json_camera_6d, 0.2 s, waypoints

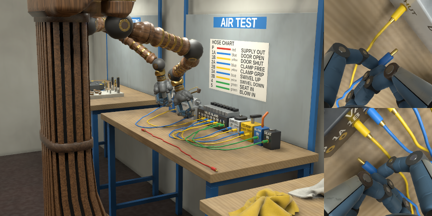R 167 66 2614, 32 95 1, -84 29 -46, 0, tips 0 35 115, 10 1 157, 0 -6 139, -13 1 158. L 30 -8 2823, 18 94 29, 87 -29 40, 0, tips 0 -34 115, 11 -1 159, 0 7 139, -12 -2 159. Base. Camera 628, 0 -98 -20
{"right": {"position": [0.167, 0.066, 2.614], "rotation": [0.436, -0.138, -0.889, -0.840, 0.292, -0.457], "gripper": 0.000, "thumb": [0.000, 0.035, 0.115], "index": [0.010, 0.001, 0.157], "middle": [0.000, -0.006, 0.139], "ring": [-0.013, 0.001, 0.158]}, "left": {"position": [0.030, -0.008, 2.823], "rotation": [-0.461, -0.180, 0.869, 0.869, -0.293, 0.400], "gripper": 0.000, "thumb": [0.000, -0.034, 0.115], "index": [0.011, -0.001, 0.159], "middle": [0.000, 0.007, 0.139], "ring": [-0.012, -0.002, 0.159]}, "base": [0.000, 0.000, 0.000]}

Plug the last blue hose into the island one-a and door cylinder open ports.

{"right": {"position": [0.173, 0.068, 2.617], "rotation": [0.437, -0.137, -0.889, -0.841, 0.288, -0.458], "gripper": 0.000, "thumb": [0.000, 0.033, 0.120], "index": [0.004, 0.001, 0.153], "middle": [0.000, -0.010, 0.134], "ring": [-0.006, 0.001, 0.153]}, "left": {"position": [0.030, -0.009, 2.824], "rotation": [-0.461, -0.180, 0.869, 0.868, -0.293, 0.400], "gripper": 0.000, "thumb": [0.000, -0.033, 0.119], "index": [0.005, -0.002, 0.154], "middle": [0.000, 0.013, 0.131], "ring": [-0.006, -0.001, 0.154]}, "base": [0.000, 0.000, 0.000]}
